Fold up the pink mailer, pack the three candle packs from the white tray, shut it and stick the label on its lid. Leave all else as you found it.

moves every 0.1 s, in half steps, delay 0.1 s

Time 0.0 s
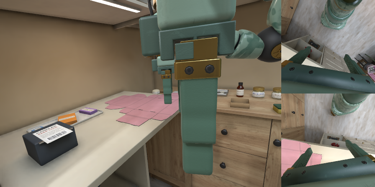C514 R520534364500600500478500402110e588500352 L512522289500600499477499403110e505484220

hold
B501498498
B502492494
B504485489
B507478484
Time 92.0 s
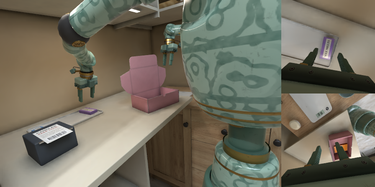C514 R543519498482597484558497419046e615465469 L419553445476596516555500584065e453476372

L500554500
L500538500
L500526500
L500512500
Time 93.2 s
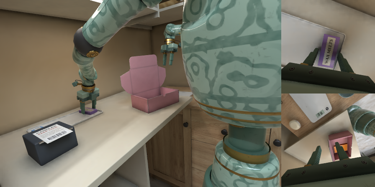C514 R543519498482597484558497419046e615465469 L419568445476596517555499583060e460484377

hold
L500502498498500500496
hold
L500504498498500500496
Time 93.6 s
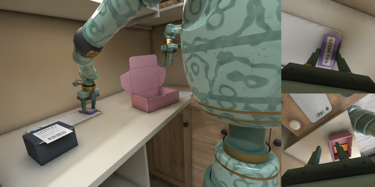C514 R543519498482597484558497419046e615465469 L419568445476596517555499583053e460484377

hold
L500504498498500502496
hold
hold
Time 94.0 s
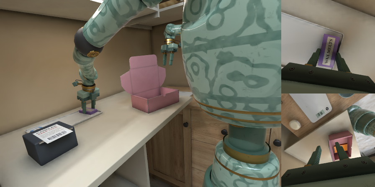C514 R543519498482597484558497419046e615465469 L419568445476596517555500583049e460484377

hold
L500504496498500500506
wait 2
L498486496
L500466496
L504456496
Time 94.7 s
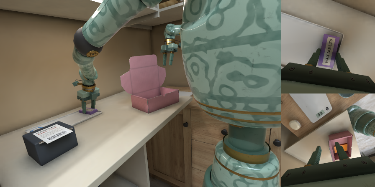C514 R543519498482597484558497419046e615466469 L419567445476596516555500583049e459484376

L513456489
L539456470500504500500
L567460448500506500500
L597462429500508498500e458464414
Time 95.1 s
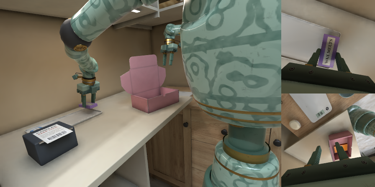C514 R543519498482597484558497419046e614465469 L423557442475596516556501583049e452478368

L620462418500510498500
L632466417498512498500
L632470425498512498500
L625478448498514498500
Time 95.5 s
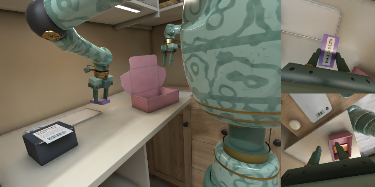C514 R543519498482597484558497419046e614465469 L447549426476595519562500578049e445471350

L613484474498514498500
L600488507498516498500
L594492535498518498500
L597494555498520500500
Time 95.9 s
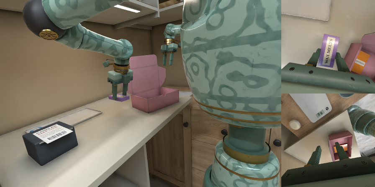C514 R543519498482597484558497419046e614465469 L472545420479596521570500571049e445472352

L603496565500520500500
L602496569502514500500e549510602
L600498569502508500500
L600500571500506500500
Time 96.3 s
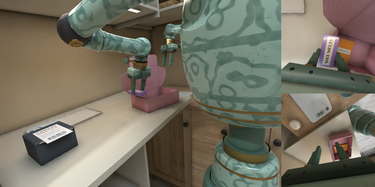C514 R543519498482597484558497419046e614465469 L494544435482596523579500561049e454475373

L600502573
L596502571502502498500
L588502568
L571502556502502500500
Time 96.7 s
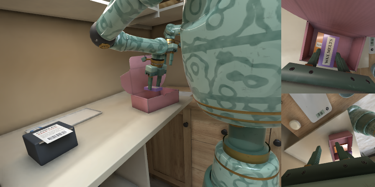C514 R543519498482597484558497419046e614465469 L516545451483596523581501559049e471478393

L552500541
L527500521
L508500506
hold
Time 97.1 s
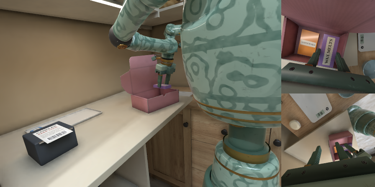C514 R543519498482597484558497419046e614465469 L528545461483596523581501558049e483479402

hold
hold
hold
L498530500
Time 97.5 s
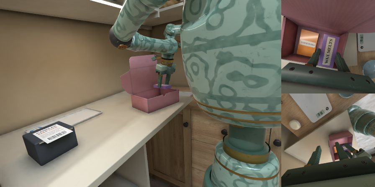C514 R543519498482597484558497419046e614465469 L528545461483596524581500558049e483479402

L498562502
L500576504
L500574504
L498556502502502500500
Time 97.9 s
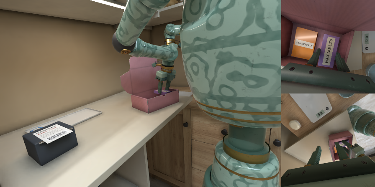C514 R543519498482597484558497419046e615465469 L527559461483596523581501558049e488487400

L500534500
L500522498
L500514500
L500506500
